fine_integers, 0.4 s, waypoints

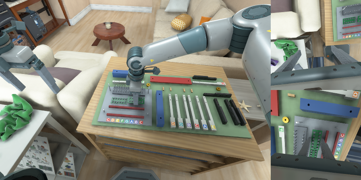R 512 39 50, 0 0 -100, -100 0 0, 39. L 395 400 236, 0 0 -100, 0 -100 0, 128. Base. Camera 131 10 587, 64 6 -77, 9 -100 0
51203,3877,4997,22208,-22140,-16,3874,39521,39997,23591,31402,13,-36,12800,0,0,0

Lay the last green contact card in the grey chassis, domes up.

51212,4002,4405,22193,-22118,-209,2875,39529,39994,23589,31411,13,-21,12800,1,-1,-3
